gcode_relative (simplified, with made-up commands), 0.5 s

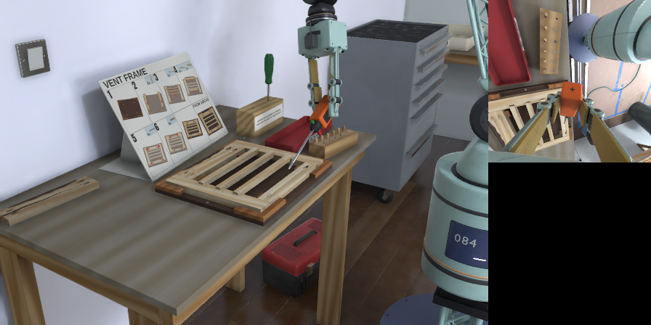R 155 -439 170, 32 25 -92, 19 93 32, 41. Camera 1458 133 627, -77 -50 -40, -54 84 -1

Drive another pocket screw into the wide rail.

G91 G1 X-58.7 Y3.3 Z77.2 A1.2 B19.7 C-1.9 S31.6
